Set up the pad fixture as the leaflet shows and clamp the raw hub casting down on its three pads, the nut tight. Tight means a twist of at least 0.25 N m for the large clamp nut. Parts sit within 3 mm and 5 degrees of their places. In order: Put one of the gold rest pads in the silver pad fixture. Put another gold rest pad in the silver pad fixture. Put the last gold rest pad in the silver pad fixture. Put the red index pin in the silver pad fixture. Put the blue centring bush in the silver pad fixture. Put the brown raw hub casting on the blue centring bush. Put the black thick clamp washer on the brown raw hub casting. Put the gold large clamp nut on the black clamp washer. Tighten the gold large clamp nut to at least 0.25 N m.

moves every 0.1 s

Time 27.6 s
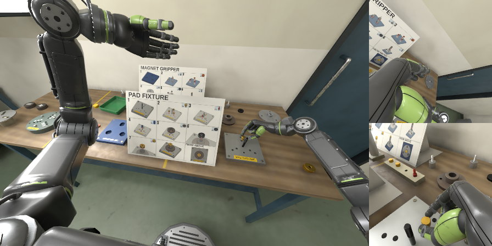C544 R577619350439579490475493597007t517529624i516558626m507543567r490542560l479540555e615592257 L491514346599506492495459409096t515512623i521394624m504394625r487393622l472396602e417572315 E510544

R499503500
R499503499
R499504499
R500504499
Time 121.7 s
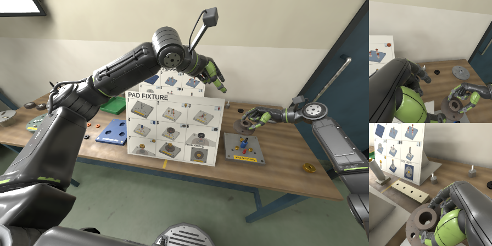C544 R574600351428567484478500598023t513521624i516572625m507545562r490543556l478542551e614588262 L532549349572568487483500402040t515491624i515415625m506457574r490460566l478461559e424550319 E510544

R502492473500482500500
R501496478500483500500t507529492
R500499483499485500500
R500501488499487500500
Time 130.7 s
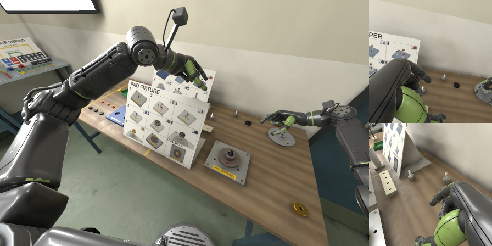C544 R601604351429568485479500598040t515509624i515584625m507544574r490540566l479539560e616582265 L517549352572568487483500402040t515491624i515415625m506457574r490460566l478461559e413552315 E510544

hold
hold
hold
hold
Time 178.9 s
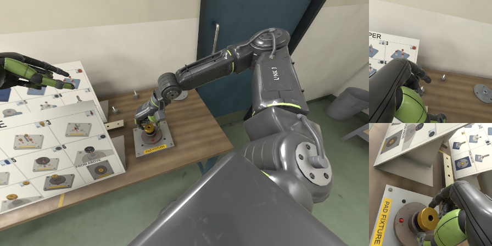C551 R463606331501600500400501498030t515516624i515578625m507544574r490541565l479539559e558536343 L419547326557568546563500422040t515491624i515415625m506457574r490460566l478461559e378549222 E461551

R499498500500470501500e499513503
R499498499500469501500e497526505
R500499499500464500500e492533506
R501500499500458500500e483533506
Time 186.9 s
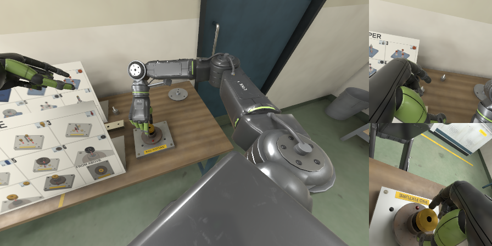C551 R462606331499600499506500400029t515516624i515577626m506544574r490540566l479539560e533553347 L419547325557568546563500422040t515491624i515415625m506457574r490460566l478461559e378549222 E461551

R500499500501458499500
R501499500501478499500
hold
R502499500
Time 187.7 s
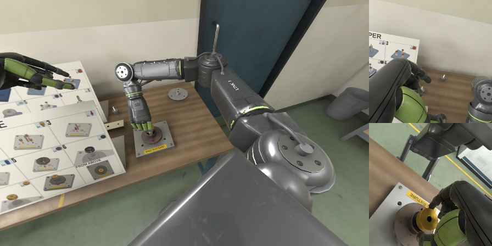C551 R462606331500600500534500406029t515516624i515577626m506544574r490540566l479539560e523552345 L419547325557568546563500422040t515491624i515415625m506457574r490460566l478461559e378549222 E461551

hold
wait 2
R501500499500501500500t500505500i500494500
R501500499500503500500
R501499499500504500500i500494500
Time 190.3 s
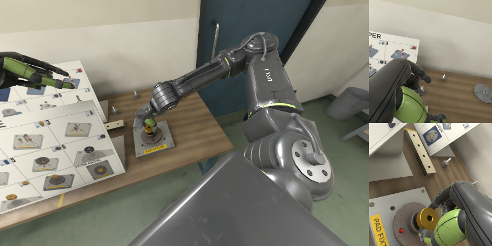C551 R462606331500600500420500560020t515523624i514572626m506545563r490542556l478542551e551539345 L419546325557568546563500422040t515491624i515415625m506457574r490460566l478461559e378549222 E461551

R501498499501551499500
R500499499501551499500e444496499
R500499499501551499500
R501498499501541499500
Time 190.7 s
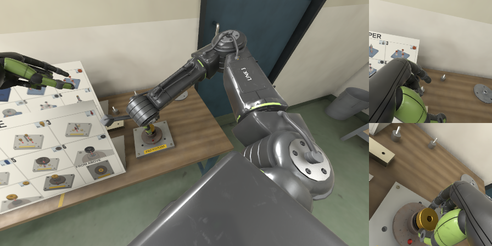C551 R462606331499600499474500597020t516523624i515571626m506545563r490542556l478542551e529538345 L419547325557568546563500422040t515491624i515415625m506457574r490460566l478461559e378549222 E461551

R501498499501521499500
hold
hold
hold
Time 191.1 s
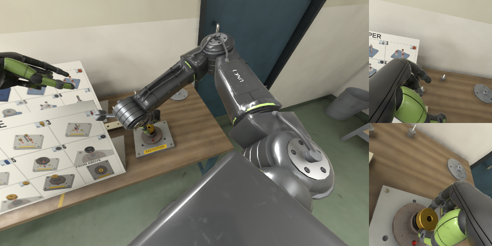C551 R462606331500600500502500600020t516523624i515571626m506545563r490542556l478542551e524539344 L419547325557568546563500422040t515491624i515415625m506457574r490460566l478461559e378549222 E461551

R501498499500498500500t500507499i501491499
R501498499500492500500t500501500i500499500
R501499499500475500500t500498500i500502500e524495504
R501499499500458500500t499496500i500504500
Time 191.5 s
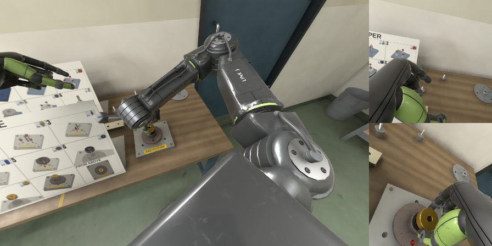C551 R462606331500600500484500599022t516521624i514573626m506545563r490542556l478542551e529538345 L419547325557568546563500422040t515491624i515415625m506457574r490460566l478461559e378549222 E461551

R502499499500450500500t499493500i501506500m500499502r500499502l500499501e552500504
R502499499499448501500m500499506r500499504l500499504
R501499499499449501500t500497500m500499508r501497505l500499503e551503497
R501499499500451501500i500500499m500499507r500499506l501499505e539496494
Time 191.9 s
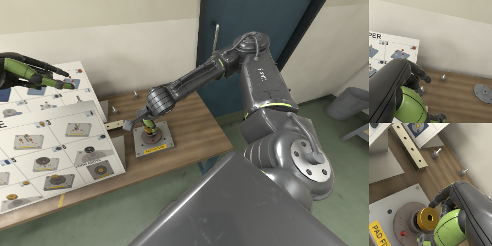C551 R462606331501600500421501561031t515515624i515579626m506543568r490541560l478540554e549538345 L419547325557568546563500422040t515491624i515415625m506457574r490460566l478461559e377549222 E461551

R501498499500457501500t500501500m500500505
R500498499500463501500m500500503r500501503l500500503
R500499500499467501500m500501502r500500502l500500502
R500499500499469501500r500500502l500500502
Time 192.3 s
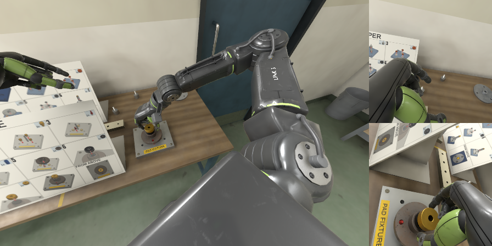C551 R462606331501600500400501507030t515516624i515578625m506543573r490540564l478540557e558537344 L419547326557568546563500422040t515491624i515415625m506457574r490460566l478461559e378549222 E461551

R500499500500469501500m500500501r500500502
R500499500501468500500e496522505
R500499499500466500500l501499501
R500499499500462500500
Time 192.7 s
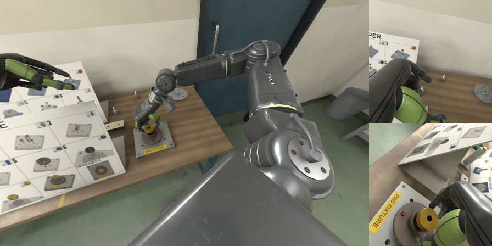C551 R462607331501600500409501459030t515516624i515578625m506543574r490540566l478540559e556544345 L419547325557568546563500422040t515491624i515415625m506457574r490460566l478461559e377549222 E461551

R500499499500457500500
R500499499500453500500
R500499498500450500500
R500499498500448500500
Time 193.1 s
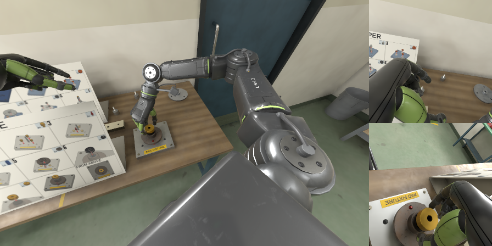C551 R462607331500600500447501415030t515516624i515578625m506543574r490540566l479539560e543550347 L419548325557568546563500422040t515491624i515415625m506457574r490460566l478461559e378549221 E461551

R500499499500448500500e451503498 Le500500500
R500500500500448500500
R501499500501452500500e455497493
R501499499501470499500
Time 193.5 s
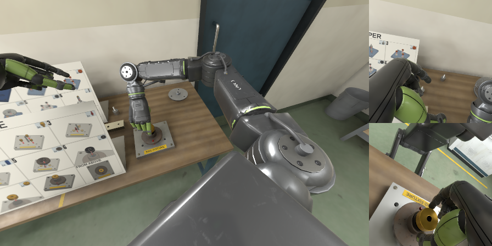C551 R462606331499600499530499405030t515516624i515578625m506543574r490540566l479539560e524551345 L419547325557568546563500422040t515491624i515415625m506457574r490460566l478461559e378549221 E461551

R501499499501489499500
R502499500
hold
hold
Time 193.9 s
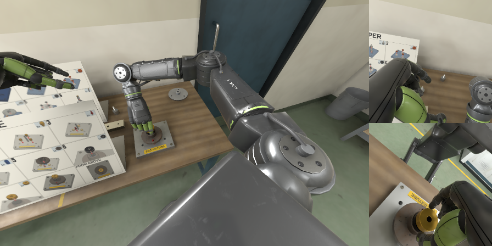C551 R462606331500600499539500408030t515516624i515578625m506543574r490540566l479539560e522550345 L419547325557568546563500422040t515491624i515415625m506457574r490460566l478461559e378549222 E461551

hold
R500500499501502500500t500505500i500495500
R500500499501503500500
R500500499500503500500
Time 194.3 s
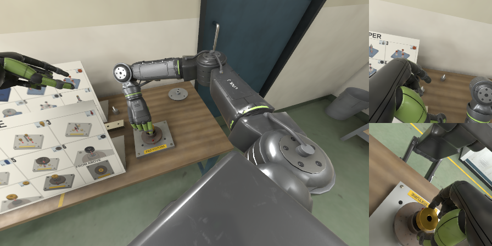C551 R462606331500600500537500407025t515519624i515574625m506543574r490540566l479539560e522550345 L419547325557568546563500422040t515491624i515415625m506457574r490460566l478461559e378549222 E461551

R501500499500504500500t500504500i500496500
R501499499500505500500t500504500i500496500
R501499499500509500500i500501500
R501499499500525501500t500504499i500496499
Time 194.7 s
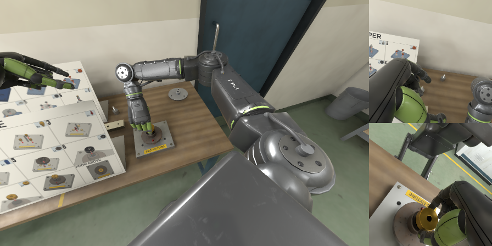C551 R462606331500600500528500404022t515521625i515573625m506543574r490540566l479539560e524551345 L419547325557568546563500422040t515491624i515415625m506457574r490460566l478461559e378549221 E461551

R501499499500542501500t501509498i501491498m500500497r500500497l500500498e536501506
R502499499500550500500t502514497i502486498 Le500503501
R502498499500551500500m500500497r500500497l501500497e545495502 Le501503502
R502498498500551501500t502514497i501487498m500500497r500500497l501501497
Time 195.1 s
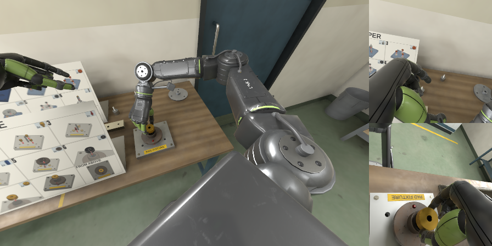C551 R462607331501600501470501405020t514522624i516571625m506543571r490540564l479539558e541550347 L419547325557568546563500422040t515491624i515415625m506457574r490460566l478461559e378549221 E461551

R502499498500551501500t504514497i501487497m500500497r500500497
R501499498500547501500t504515497m500500497r500500497l500500498e534487495
R501498498500541501500m500500497r500500497l500500498e523481495
R501498498500538500500
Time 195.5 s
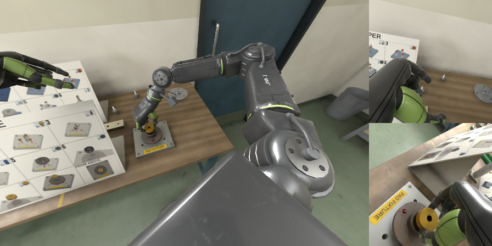C551 R462607331500600501411501454019t513523624i515571625m506543567r490540560l479539554e555545345 L419547325557568546563500422040t515491624i515415625m506457574r490460566l478461559e378549221 E461551

R501499497500534500500t505514497m500500497r500501497l500501498e510483496
R501499497500532500500e502481496
R501498497500531500500
R501499497500532500500m500501498r499501499l500501499
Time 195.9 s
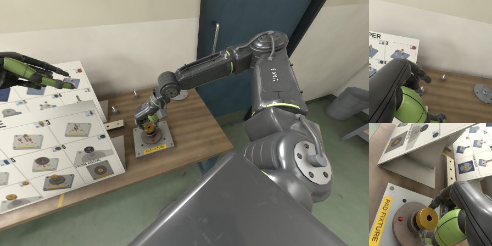C551 R462606331500600500400500502019t513523624i515572625m506543565r490541557l479540552e558537343 L419547325557568546563500422040t515491624i515415625m506457574r490460566l478461559e378549221 E461551

R500499497500534500500
R500499497500536500500e482499503
R500499497501541500500m500501499r500501499l500501499
R500499497501546500500
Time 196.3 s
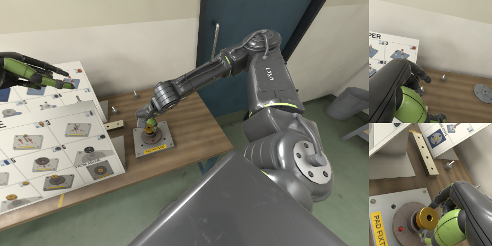C551 R462607331500600500416500554020t514523624i515572625m506545563r490542557l478541552e552537345 L419547325557568546563500422040t515491624i515415625m506457574r490460566l478461559e377549221 E461551

R499499498501549500500e451497503
R499499498501551499500
R499498499501551499500e443498496
R499498499501548499500
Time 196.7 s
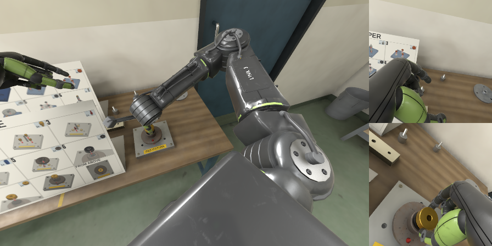C551 R462607331500600500475500597020t514523624i515572625m506545562r490542556l478542551e531537345 L419547325557568546563500422040t515491624i515415625m506457574r490460566l478461559e378549222 E461551

R499498499501530500500
R499498499501511500500
hold
hold
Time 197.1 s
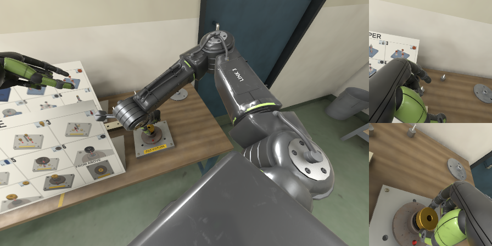C551 R462607331500600500502500600020t514523624i515572625m506545562r490542556l478542551e523538344 L419547325557568546563500422040t515491624i515415625m506457574r490460566l478461559e378549222 E461551

R500498499500498500500t503510498i501490498r500501500
R500498499500492500500t501503500i500497500
R500498500500474500500t500499500i500501500r500499500e523495503
R500499499500456500500t499497500i500503500r500499500
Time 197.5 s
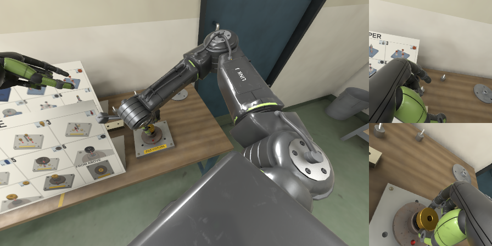C551 R462607331500600500484500599022t515522624i515573625m506545562r490543556l478542551e528537345 L419547325557568546563500422040t515491624i515415625m506457574r490460566l478461559e378549222 E461551

R501499499500447500500t499495500i501505500
R502499499500446500500t499494500i500505500m500499505r500499504l501498502e555501500
R502499499500449501500t500496500i500503500m500498507l500499503
R502499499499453501500m500499508r500499508l501498506e537497494
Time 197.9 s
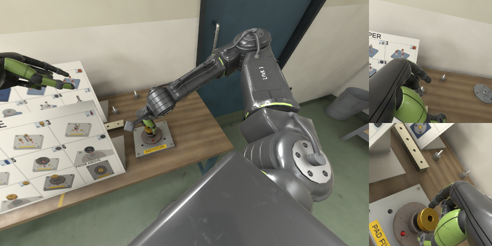C551 R462607331501600501419500559030t514516624i515578625m506544567r490541559l478541553e549537345 L419547325557568546563500422040t515491624i515415625m506457574r490460566l478461559e377549222 E461551

R501498499499459500500t501500500m500500506l500499503
R500498499500465501500m500500505l501498503
R500499500500469501500r500500502l500499503
R500499500500470500500
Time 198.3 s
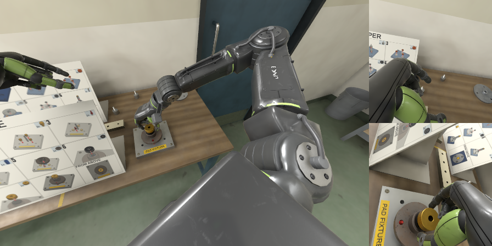C551 R462607331501600501400501507030t515516624i515578625m506543574r490540565l479539557e557535343 L419547326557568546563500422040t515491624i515415625m506457574r490460566l478461559e378549222 E461551

R500498500500470500500r500500501e499510502
R500499500500470501500
R501500499500469501500
R500499499500465500500
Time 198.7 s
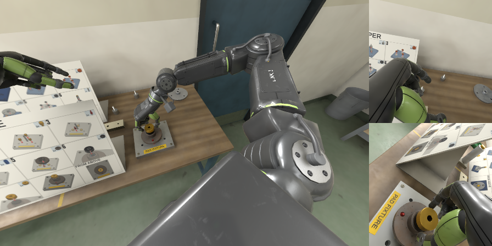C551 R462606331500600501407500462030t515516624i515578625m506543574r490540566l478539559e556540345 L419546325557568546563500422040t515491624i515415625m506457574r490460566l478461559e378549222 E461551

R500499498500460500500
R500499498500455500500
R500499499500451500500e459511505
R500499499500448500500 Le500500500
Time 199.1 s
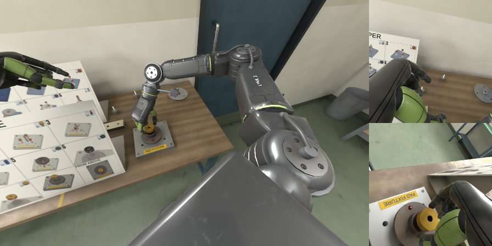C551 R462607331500600500450500413030t515516624i515578625m506543574r490540566l478539559e544548347 L419547325557568546563500422040t515491624i515415625m506457574r490460566l478461559e378549222 E461551

R500500499500446500500e448504499
R501501499500445499500 Le501503503
R500497499501446500500e451496492
R501500499501451499500
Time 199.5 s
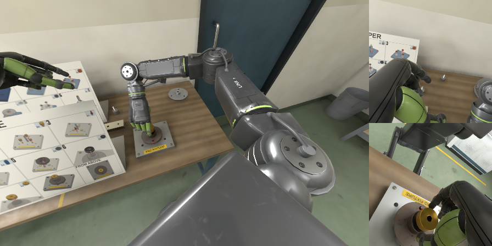C551 R462606330499600499528499404030t515516624i515578625m506543574r490540566l478539559e524548345 L419547325557568546563500422040t515491624i515415625m506457574r490460566l478461560e378549222 E461551

R501498500501470499500
hold
hold
hold
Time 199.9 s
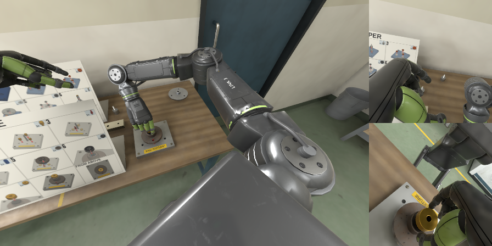C551 R462606331500600499553499415030t515516624i515578625m506543574r490540566l478539559e518548344 L419546325557568546563500422040t515491624i515415625m506457574r490460566l478461560e378549222 E461551

R501499500501500500500
Rt500505500i500495500
R500500499501502500500
R501500499501503500500t500505500i500495500
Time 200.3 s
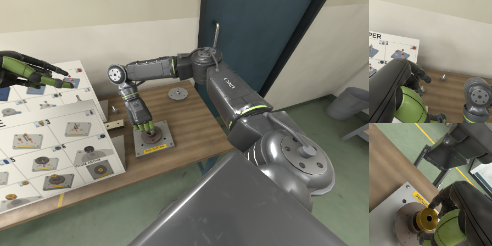C551 R462606331500600500552500414025t515519624i515574625m506543574r490540566l478539559e518547344 L419546325557568546563500422040t515491624i515415625m506457574r490460566l478461560e378549222 E461551

R502499500500503500500t500504500i500495500
R501499500500504500500t500504500i500495500
R501499499500506500500t500501500i499500500
R501499499500511501500t501507499i501492499m500500499r500500499
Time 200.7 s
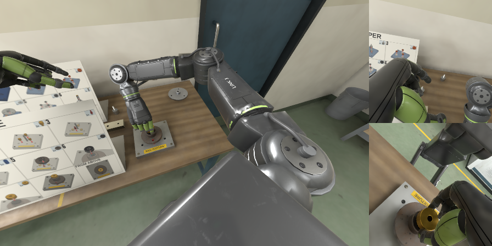C551 R462606331500600501546500411021t515522625i515573626m506543574r490540566l478539559e519548344 L419546325557568546563500422040t515491624i515415625m506457574r490460566l478461559e378549222 E461551

R501499499500527501500t502515496i502484496m500500497r500500497l501501498e520500505
R501499499500543500500t502521495i503478494
R501499499500550500500i502480494m500500497r500500497l501501497e542500506
R501499499500551501500t502521495i502479494m500500497r500500497
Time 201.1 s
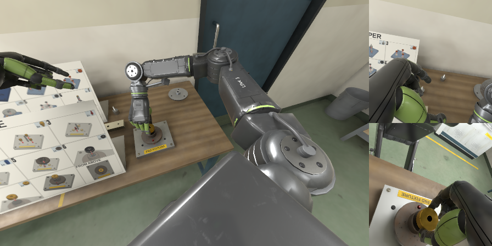C551 R462607331501600501492501400019t514523624i515571625m506543571r490540563l479540557e533548347 L419547325557568546563500422040t515491624i515415625m506457574r490460566l478461560e378549222 E461551

R501499499500552501500m500500497l500500498e545495501
R501499499500552501500m500500497r500500497l500500498
R501499499500551501500e539486495
R501498499500548501500t503521494m500500497r500501497l500501498
